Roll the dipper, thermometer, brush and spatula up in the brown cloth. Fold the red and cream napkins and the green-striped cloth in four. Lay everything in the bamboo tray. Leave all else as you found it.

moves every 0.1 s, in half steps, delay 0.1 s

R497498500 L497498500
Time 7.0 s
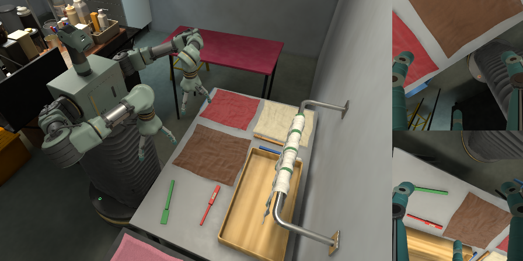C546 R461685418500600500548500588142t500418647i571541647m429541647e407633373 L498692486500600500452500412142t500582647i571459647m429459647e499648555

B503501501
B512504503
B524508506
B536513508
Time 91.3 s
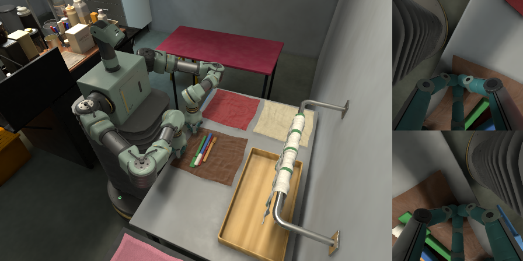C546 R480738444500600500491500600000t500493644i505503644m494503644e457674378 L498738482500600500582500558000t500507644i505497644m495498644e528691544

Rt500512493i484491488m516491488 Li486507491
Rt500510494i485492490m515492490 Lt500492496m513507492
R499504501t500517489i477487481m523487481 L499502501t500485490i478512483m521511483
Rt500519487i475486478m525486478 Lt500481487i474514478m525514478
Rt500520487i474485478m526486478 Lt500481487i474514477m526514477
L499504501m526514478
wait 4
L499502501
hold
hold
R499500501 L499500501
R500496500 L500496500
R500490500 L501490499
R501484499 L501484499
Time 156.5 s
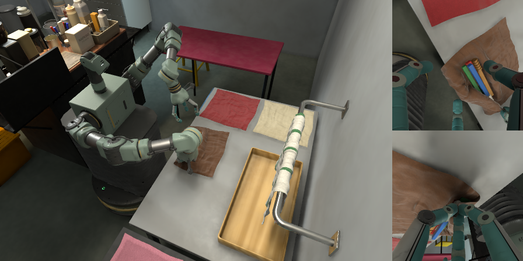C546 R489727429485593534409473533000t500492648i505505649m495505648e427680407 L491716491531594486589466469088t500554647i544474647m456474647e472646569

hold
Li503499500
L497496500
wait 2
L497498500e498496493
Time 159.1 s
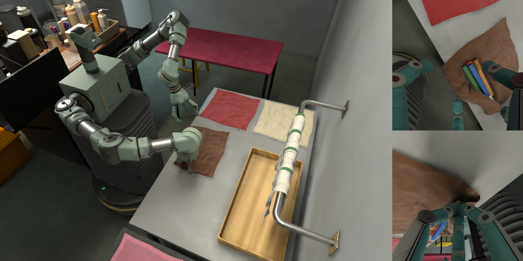C546 R488727429485593534409473533000t500492648i505505649m495505648e427668401 L491716491531594486589466469089t500553647i546474647m454474647e482629561

hold
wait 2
L499496504499504499500i499500500m501500500
L499496507497508494500m500500499
L502498513494516492500t500496500i494503500m505503500
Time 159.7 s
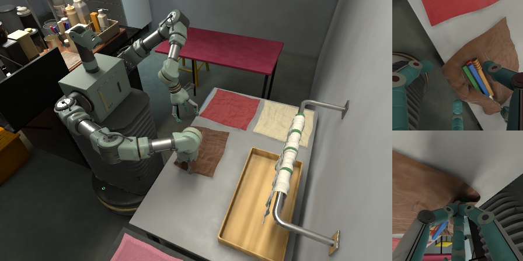C546 R489727429485593534409473533000t500492648i505505649m495505648e427668400 L491716491531594485589466468089t500553647i546474647m454474647e483628561

L505498515493520490500t500497500i498502500m502502500
L505500521490528488500t500496500i495503500m505503500
L506500522490532485500i499501500m502501500
L505502527488536483500t500496499i494503499m506503499
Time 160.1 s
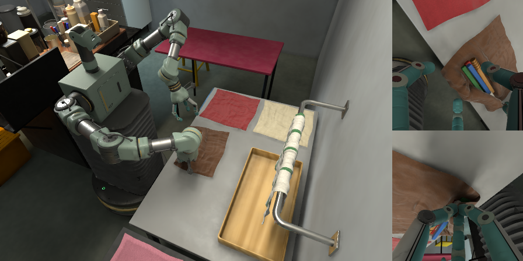C546 R489727429485593534409473533000t500492648i505505649m495505648e427668401 L492716493534592479583461461082t500550647i542476647m457476647e483629566

L503504525487538482500t500497500i499501500m502501500
L503504525487538482500t500496500i495503500m505503500
L502506524487538482500i499500500m501500500e516552576
L502506521487538482500t500496500i494503500m505503500e518566580
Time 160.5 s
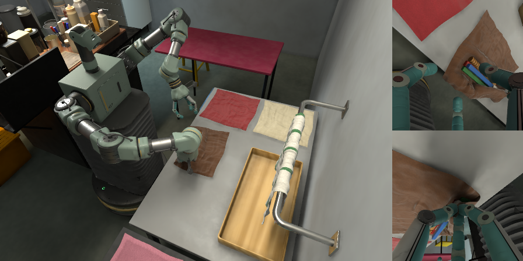C546 R489727429485593534409473533000t500492648i505505649m495505648e427668401 L493717496537587466570450448074t500546647i539478646m461478646e484632577

L499508521487538482500i499500500m501500500e518580586
L501508520487538482500t500496499i495503499m505503499e511582585
L501508520487538482500t500499500i500501500m500501500e505584585
L499510518485538481500t500496499i495503499m505503499e499584582
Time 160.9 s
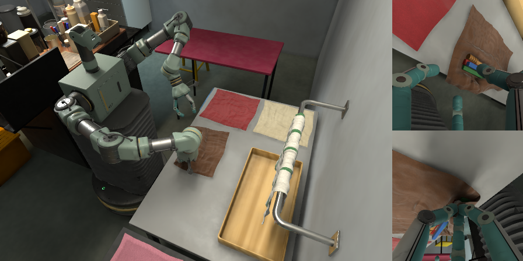C546 R489727429485593534409473533000t500492648i505505649m495505648e427668401 L493718499536580452552440439066t500542646i535479646m465479646e486643590

L498510517485536481500t500498501i499500501m501501501e495586581
L493514519482534478500t500497500i495502500m505502500e489592578
L489518517481532476500i499501501m501501501e485598577
L486522520478530477500t500497500i497502500m503502500e477602577
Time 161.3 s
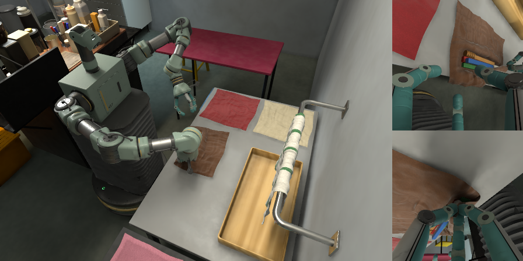C546 R489727429485593534409473533000t500492648i505505649m495505648e427668401 L493720501533572439532431436060t500539647i532481646m468481646e486656603

L482526522477530475500t500493499i492505498m508505498e468602577
L479530522477528475500t500499500i499501500m501500500e462600575
L477534522477528475500t500496499i494503499m506503499e458594568
Re506504506 L475534518480526478500t500498501i501499501m499499501e453596561
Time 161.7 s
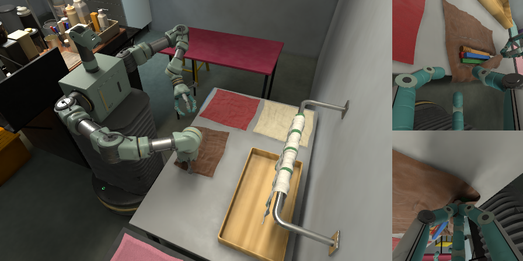C546 R489727429485593534409473533000t500492648i505505649m495505648e427668401 L491724504530559425512420441048t500534646i527485646m473485645e481672616

L476534516481524479500t500496499i496502499m504502499e452594554
L482532513483524481500t500497501i500500501m500500501e450592547
L485534513483522481500t500498499i497502499m503502499e450584541
L488536510481522479500t500499501i500500501m500500501e454576531
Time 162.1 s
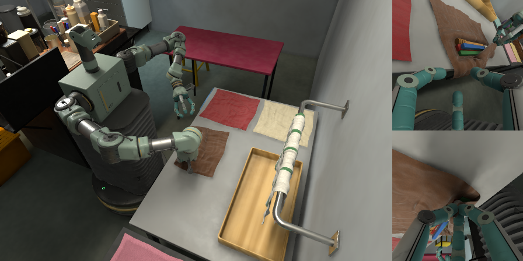C546 R489727429485593534409473533000t500492648i505505649m495505648e427668401 L488729507526547416494414450044t500531646i525485646m475485646e473687625

L486536506483518481500t500499500i498501500m502501500e458574521
L487536499485514481500t500494499i493504498m507504498e462578514
L487532496487510482500t500499500i499501500m501501500e463580507
L487536490487508479500m500500501e462588500
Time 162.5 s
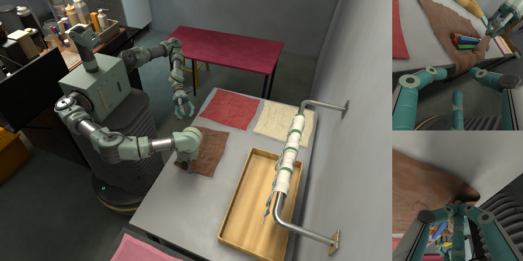C546 R489727429485593534409473533000t500492648i505505649m495505648e427668401 L486735508521536409479411460039t500529646i523486646m477486646e466699630

L484546485482508475500t500499500i500500501m500500501e456602491
L481556476482510472500t500495499i494504498m506504498e453610486
L480560475481508474500t500499500i501500500m500500501
L482554475484508476500t500497499i495503498m506503498
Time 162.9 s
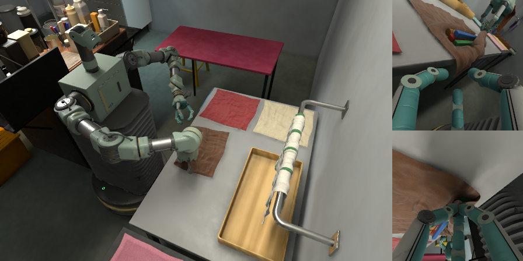C546 R489727429485593534409473533000t500492648i505505649m495505648e427668401 L484741505520526405466411469034t500527646i521488646m479488646e459714629

L485542478487506482500t500501501i503498501m497498501
L488530483491504486500t500498500i498501500m503501499
L491516489t500495499i494503498m506504498
Lt500500501i502499501m498499501
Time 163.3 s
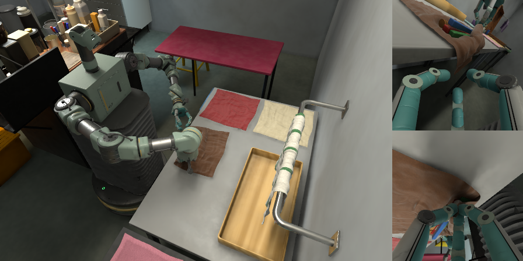C546 R489727429485593534409473533000t500492648i505505649m495505648e427668401 L482749502518516403455414477031t500525646i520489645m480489646e454726626

hold
Li505497502
Lm497498501
hold
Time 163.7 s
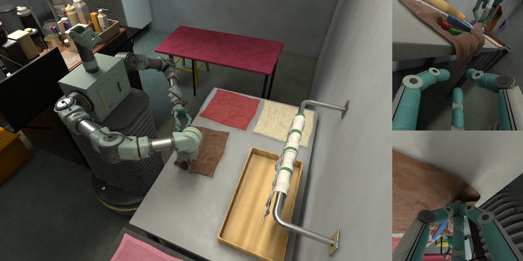C546 R489727429485593534409473533000t500492648i505505649m495505648e427668401 L481750501518515403454414478032t500525647i521488646m480488646e453728625

L498498496
L498500490499502499500
L500504483
L501506476496500499500
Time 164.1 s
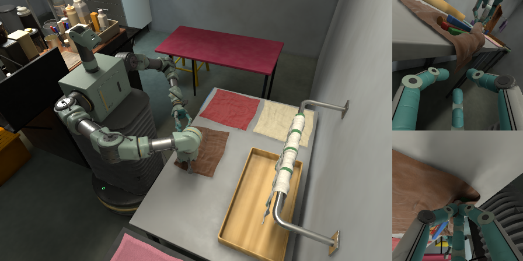C546 R489727429485593534409473533000t500492648i505505649m495505648e427668401 L481750500518515403453414478034t500525647i522488646m478487647e453728625

L499506472494500497500
L499506469493500499500
L499506469
L501504467496500499500
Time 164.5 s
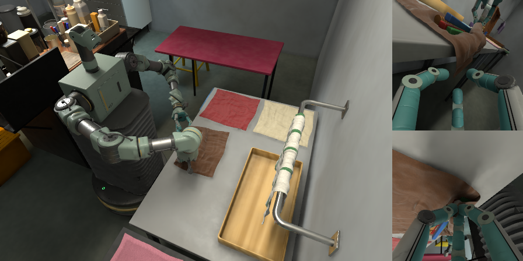C546 R489727429485593534409473533000t500492648i505505649m495505648e427668401 L482752496518511402453414481034t500525647i522488646m478487647e454732621

L501504467
L501502467
L501502467
L502500469e508522469
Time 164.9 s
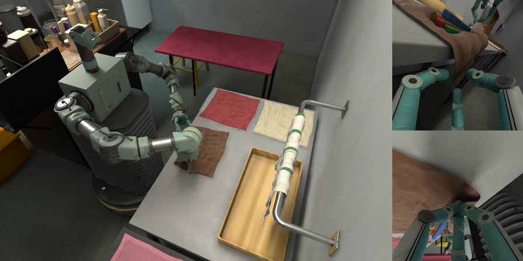C546 R489727429485593534409473533000t500492648i505505649m495505648e427668401 L482753491518510402452414482034t500525647i522488646m478487647e455737617

L502500472
L499500477
L498498484
hold
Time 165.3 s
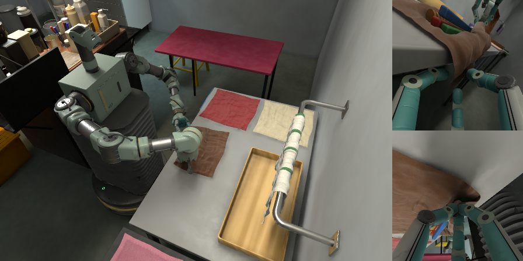C546 R489727429485593534409473533000t500492648i505505649m495505648e427668401 L483753486518510402452414482034t500525647i522488646m478487647e455740612

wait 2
Lt500497500i498501500m502501500
Lt500494500i496502500m504503500
hold
Lt500494500i496502500m504503500
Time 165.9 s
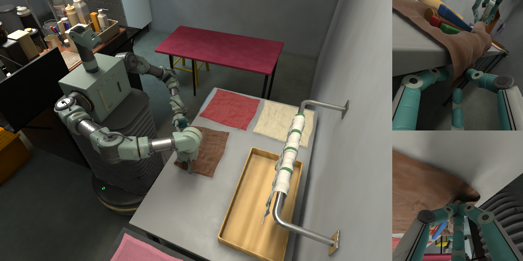C546 R489727429485593534409473533000t500492648i505505649m495505648e427668401 L483753486518510402452414482030t500523647i520488646m480488647e455741612

Lt500494500i496502500m505502500
Lt500494500i496502500m505502500
Lt500494500i496502500m505502500
Lt500494500i496502500m505503500
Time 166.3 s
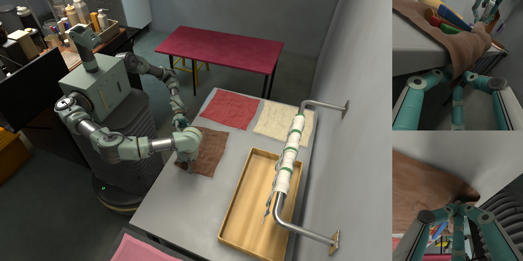C546 R489727429485593534409473533000t500492648i505505649m495505648e427668401 L483753486518510402452414482018t500515647i516491646m485491647e455741612

Lt500494500i496502500m505503500
Lt500494500i496502500m505503500
Lt500494500i496503500m505503500
Lt500494499i496503500m505503499
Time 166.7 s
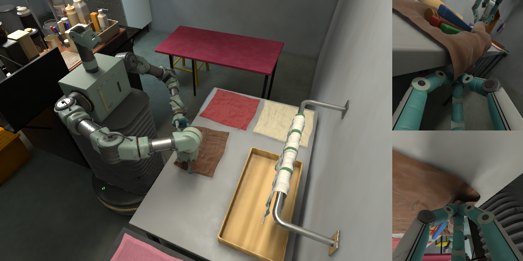C546 R489727429485593534409473533000t500492648i505505649m495505648e427668401 L483753486518510402452414482006t500508647i512493647m490494647e455741612

Lt500494499i496503500m505503499
Lt500494499i495503499m506504499
Li496503499
Li498502499m507504499
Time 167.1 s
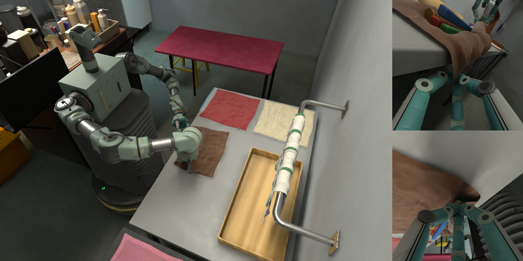C546 R489727429485593534409473533000t500492648i505505649m495505648e427668401 L483753486518510402452414482001t500505648i510494648m493496648e455741612

Lt500494497i494504497m506504497
Lt500490495i489507494m511506493
Lt500488494i487508493m513508492
Lt500489494
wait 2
L496496502499500504500t500488494i485509492m514509491
L496496504499500510500t500484491i481512488m519511487
L493492507499500518500
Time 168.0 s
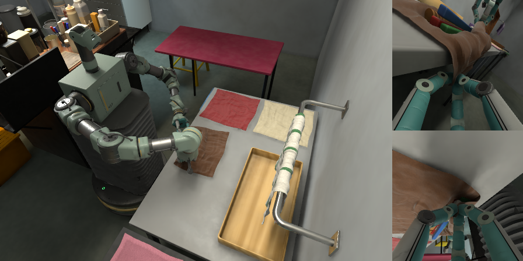C546 R489727429485593534409473533000t500492648i505505649m495505648e427668401 L483753486518510402452414482000t500504648i510493648m493496649e455740612

L492490509499498524500i480512487m520512486e494498506
L489488509499498533500e492500506
L489488512498498540500e489500509
L488484513497498544500e496496510
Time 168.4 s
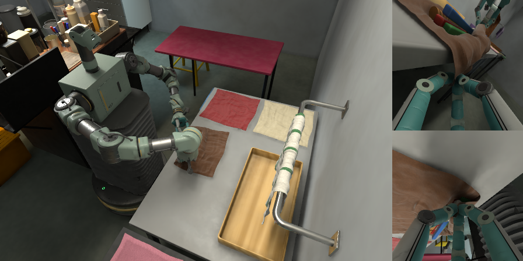C546 R489727429485593534409473533000t500492648i505505649m495505648e427668401 L482752487517511402463409483000t500504648i510493648m493496649e455740613

L488482513498498545500e500492511
L489482512498498545500e503490511
L492480512498498545500
L492480512501498545500
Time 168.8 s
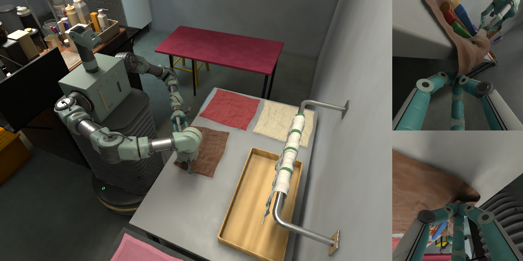C546 R489727429485593534409473533000t500492648i505505649m495505648e427668401 L480750489515514402487402484000t500504648i510493648m493496649e454739615

L493478513503496547500
L495476511504496545500
L495476511504496545500
L495474511505496544500
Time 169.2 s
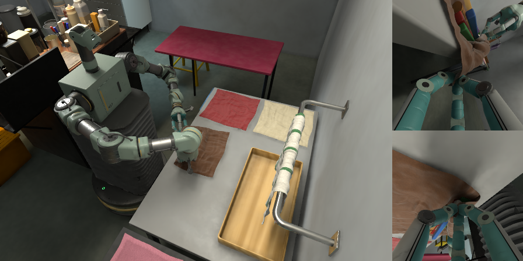C546 R489727429485593534409473533000t500492648i505505649m495505648e427668401 L479747491513519403512402483000t500504648i510493648m493496649e453738616

L495474511505496544500
L496472510507496545500
L497472509505496547500
L497472509505496547500
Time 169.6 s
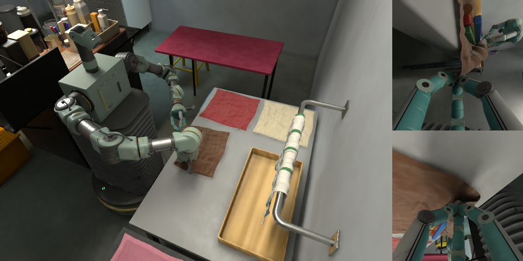C546 R489727429485593534409473533000t500492648i505505649m495505648e427668401 L479744493510524403536409481000t500504648i510493648m493496649e454737617

L499470510504496545500
L500470508505494544500
L502470507505494544500
L503472506508492544500
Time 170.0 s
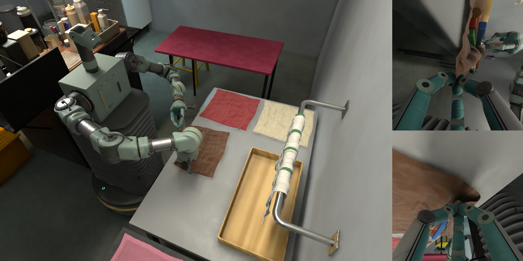C546 R489727429485593534409473533000t500492648i505505649m495505648e427668401 L479740494505529404559422480000t500504648i510493648m493496649e456735617

L502470504510492542500
L504468504511492544500
L506468503512492542500
L507468501511492544500
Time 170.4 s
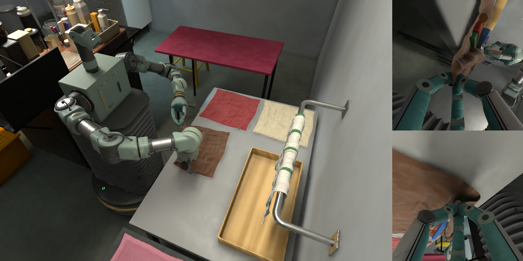C546 R489727429485593534409473533000t500492648i505505649m495505648e427668401 L479736495502534406576439479000t500504648i510493648m493496649e459734616

L507468501512490542500
L510468501511490544500
L510468501512490542500
L511470500514492543500
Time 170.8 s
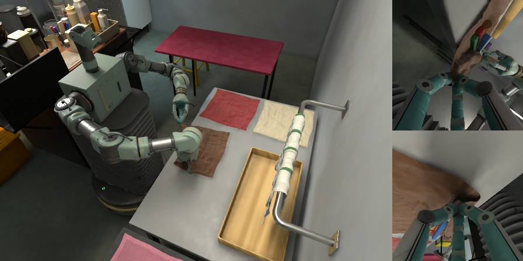C546 R489727429485593534409473533000t500492648i505505649m495505648e427668401 L481731496497540408590460480000t500504648i510493648m493496649e464731613

L513470498514490543500
L514470500514490543500
L516470498514486541500
L517470497515486539500
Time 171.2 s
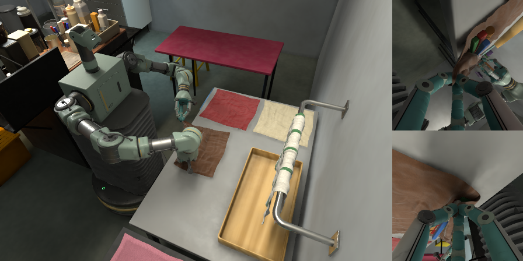C546 R489727429485593534409473533000t500492648i505505649m495505648e427668401 L483727496492545411597485483000t500504648i510493648m493496649e469728609

L520470494515484539500
L524470492517484541500
L527470492517484541500
L528474491515484539500
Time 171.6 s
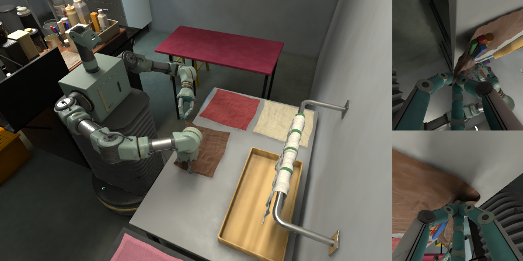C546 R489727429485593534409473533000t500492648i505505649m495505648e427668401 L486723495488550414599508491000t500504648i510493648m493496649e474725605

L528476491515484539500
L529482489515484539500
L529484489518484539500
L531490488517482538500
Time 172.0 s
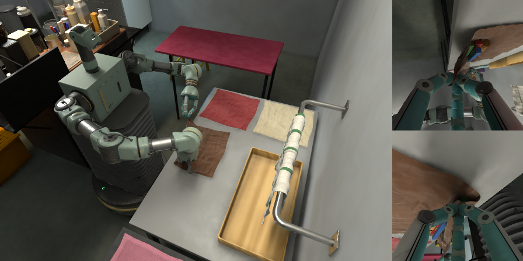C546 R489727429485593534409473533000t500492648i505505649m495505648e427668401 L491719494484554417595530501000t500504648i510493648m493496649e480722600

L531492488518482536500
L534494488518480536500
L535492486519480535500
L535494486519480535500
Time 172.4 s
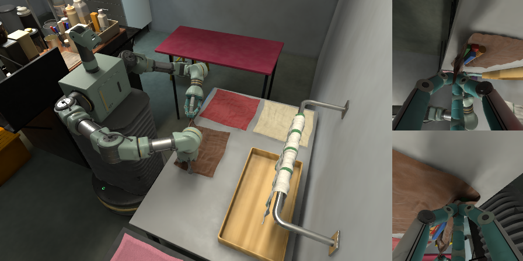C546 R489727429485593534409473533000t500492648i505505649m495505648e427668401 L496718492480558421586549514000t500504648i510493648m493496649e484719595

L536496485519480535500
L536496485519478535500
L534496485518480533500
L524496489513484524500
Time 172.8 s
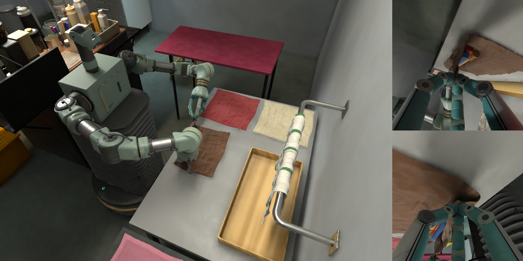C546 R489727429485593534409473533000t500492648i505505649m495505648e427668400 L502718490476562425573562529000t500504648i510493648m493496649e488715589

hold
L504496498503496506500
L500496500
hold
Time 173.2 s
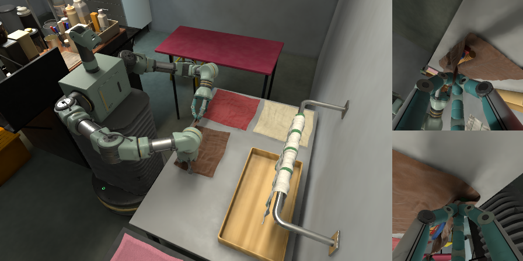C546 R489727429485593534409473533000t500492648i505505649m495505648e427668400 L505718488475564427563568537000t500504648i509493648m493496649e489713586

hold
L510502496507494510500
L521506490512486519500
L534512485519480529500
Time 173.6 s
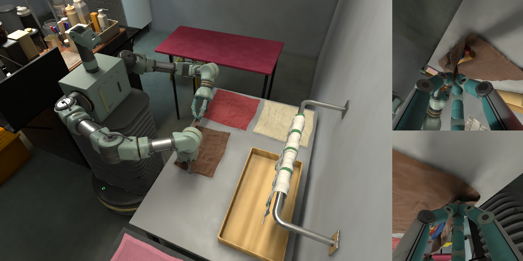C546 R489727429485593534409473533000t500492648i505505649m495505648e427668400 L506718488474564428561569539000t500504648i509493648m493496649e490713585

L536516482521478531500
L535518484519480529500
L531518485518482525500
L524516489513486518500
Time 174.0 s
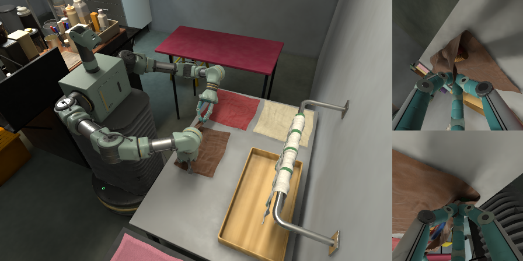C546 R489727429485593534409473533000t500492648i505505649m495505648e427668400 L512721485471567431544573553000t500504648i509493648m493496649e492710580

L518512492509490514500
L510506496506494508500
hold
hold
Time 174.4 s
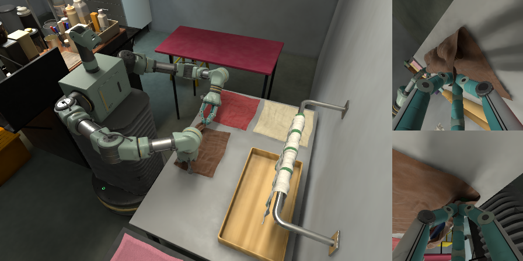C546 R489727429485593534409473533000t500492648i505505649m495505648e427668400 L515724484469568433535573559000t500504648i509493648m493496649e493709576

hold
R499498499 L500498500504498501500
R501498496 L501500499507496504500
R505500491503502500500 L506502497514492508500
R508504488 L510506496520490511500
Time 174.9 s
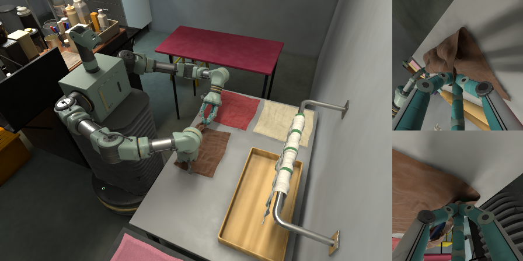C546 R489727429485593534409473533000t500492648i505505649m495505648e427668401 L516724484469569434533572560000t500504648i509493648m493496649e494708575

R510506487504502498500 L513510495529488513500
R511508486504500498500 L513512495534486516500
R510510487506502497500 L513514495537484519500
R508512488 L511516497537484519500
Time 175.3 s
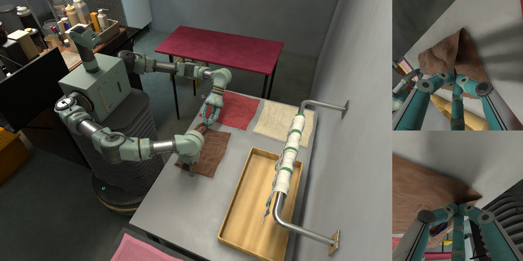C546 R491728427485592536410473533000t500492648i505505649m495505648e428669402 L518726484468575442525566571000t500504648i509493648m493496649e495704571

R504514490503502497500 L508518500532486516500
R503516491 L504520501524490512500
R500518494501500499500 L502522504
R498520496 L499526504507498504500
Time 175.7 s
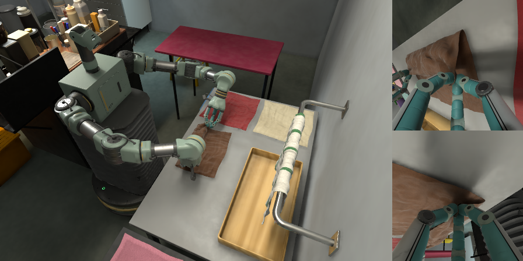C546 R492730425487591538410473533000t500492648i505505649m495505648e429671402 L520729484464581454513553584000t500504648i509493648m493496649e497698564

R498518496 L499526504
R497518497 L497524503
R497514497 L497518503
R496512499 L497512503
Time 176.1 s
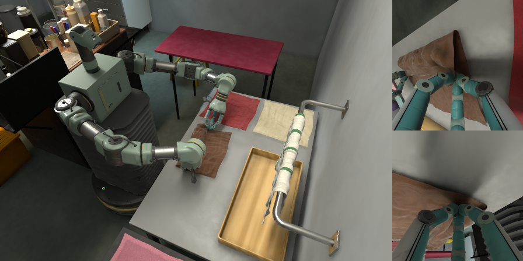C546 R493733424487591539410473533000t500492648i505505649m495505648e429673402 L520734484463582456511551586000t500504648i509493648m493496649e497699563

hold
hold
L497498500
hold
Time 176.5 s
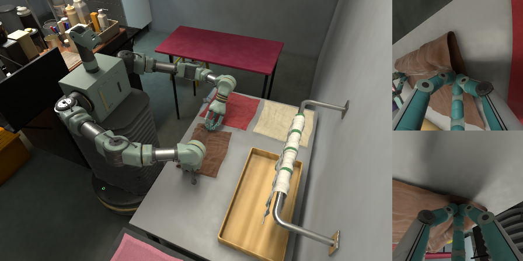C546 R493735424487591539410473533000t500492648i505505649m495505648e429674402 L520735484463582456511551586000t500504648i509493648m493496649e497701563

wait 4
R497496500
hold
hold
hold
R496498502 L496498502
R494498503 L494498503
R492500503 L490500504
R489500503 L489500506
